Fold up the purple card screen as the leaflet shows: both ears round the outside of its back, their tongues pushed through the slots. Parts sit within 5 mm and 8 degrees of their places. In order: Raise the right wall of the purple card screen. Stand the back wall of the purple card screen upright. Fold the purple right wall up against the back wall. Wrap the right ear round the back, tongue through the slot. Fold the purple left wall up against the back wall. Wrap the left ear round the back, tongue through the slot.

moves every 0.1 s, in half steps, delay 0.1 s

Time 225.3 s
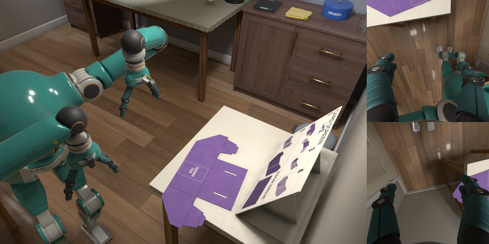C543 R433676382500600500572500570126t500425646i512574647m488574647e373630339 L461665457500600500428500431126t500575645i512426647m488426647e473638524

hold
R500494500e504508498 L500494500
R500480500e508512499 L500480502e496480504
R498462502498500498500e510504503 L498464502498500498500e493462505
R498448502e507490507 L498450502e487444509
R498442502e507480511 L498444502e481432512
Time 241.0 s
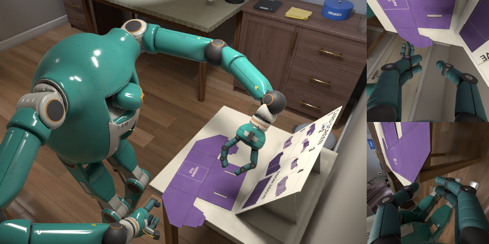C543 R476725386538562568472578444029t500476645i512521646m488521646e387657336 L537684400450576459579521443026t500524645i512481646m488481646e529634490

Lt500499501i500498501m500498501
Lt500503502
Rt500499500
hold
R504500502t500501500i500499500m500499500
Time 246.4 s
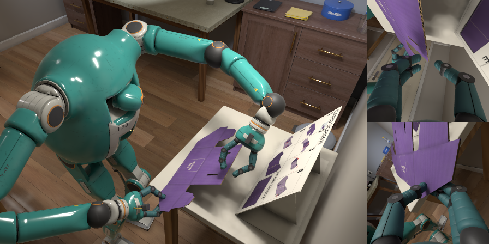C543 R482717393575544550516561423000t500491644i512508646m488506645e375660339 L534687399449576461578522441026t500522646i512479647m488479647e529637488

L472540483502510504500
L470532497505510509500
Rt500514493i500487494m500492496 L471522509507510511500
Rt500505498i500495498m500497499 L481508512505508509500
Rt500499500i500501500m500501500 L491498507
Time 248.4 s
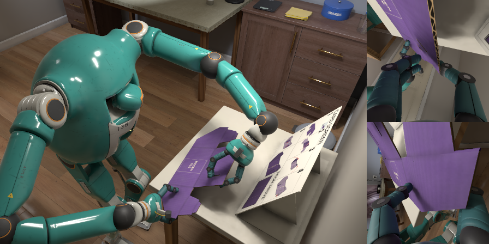C543 R493725396560556558494575434057t500460645i512535646m488534646e394662336 L526696399440574468571530436028t500524646i512479647m488479647e526642482

R504528498518502536500t500506500 L479510510495494491500t500497499
R502528498517502532500 L471508513495492489500
R500524500511500525500t500507500 L464502518493490489500t500496499
R500520500506500519500t500508500 L455494524491488487500t500502499i500495500m500495500
R500514498503502510500t500509499 L443488530491486485500
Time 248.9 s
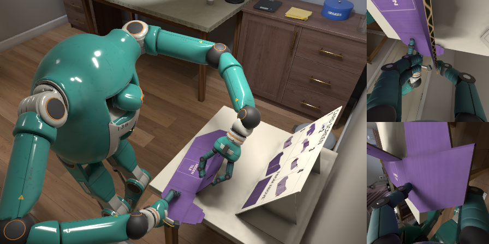C543 R492730396543560567474580445058t500460646i512535646m488534646e400666337 L518698402450577460578520441028t500524646i512479647m488479647e532641496

Rt500510499 L430486535490486483500t500502499
Rt500511499 L424496538490486483500t500500499
Rt500511499 L424506538493490487500e501444530
Rt500512499 L428514535e499462514
Rt500513499 L436524534500502502500e499488506
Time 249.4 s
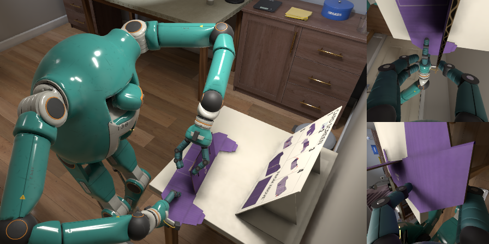C543 R493730397542560568472580447057t500461646i512535646m488534646e401667338 L498697413467580449586503450038t500529645i512474647m488474647e534626511

L442536532501504506500t500497500
Rt500514499 L451544527503504506500
L460552522504504504500t500497500
R498510496498500504500 L468556517504504502500
Rt500514498 L479554512502504502500t500497500
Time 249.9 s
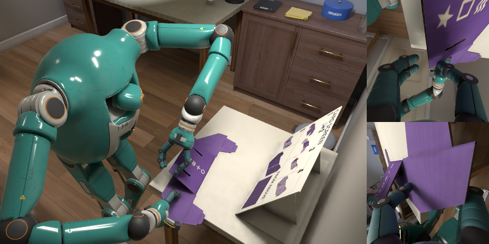C543 R492730397542560568472580447056t500461646i512535646m488534646e401667337 L485710420463579452584507447036t500527645i512474647m488474647e535631510

Rt500515498 L487550509502502504500
L494542503
Rt500516498 L498530502502502502500
L500514500
L500512502502500500500t500501500
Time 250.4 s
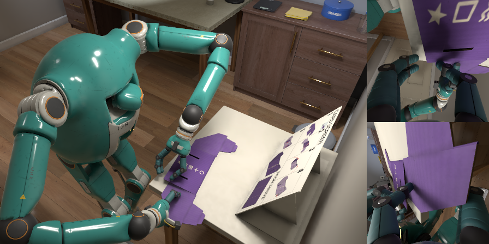C543 R493730397542560568472580447055t500463646i512535646m488534646e402667337 L484718421460578452583509445034t500525645i512474647m488474647e534637509

hold
Rt500516497 Lt500502501
R500508496498500502500
R502492498498494502500 Lt500503501
R497478494498490502500t500506499i500494500m500495500
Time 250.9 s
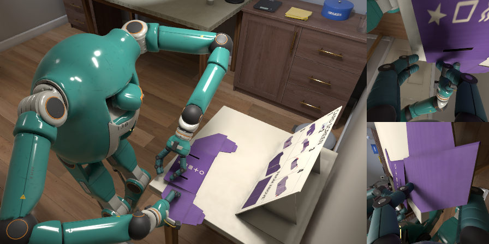C543 R493729397541560569473580446051t500467645i512535646m488534646e402666337 L484718421461578452583508445034t500525645i512474647m488474647e535637509

R474476475t500498500i500490500 Lt500504502
R461480466t500492501i500490500m500490500 L500510502
R470490479i500488500m500488500 Lt500505502
R489498493i500488500m500488500 Lt500505502
R502500498i500489500m500488500 Lt500506502
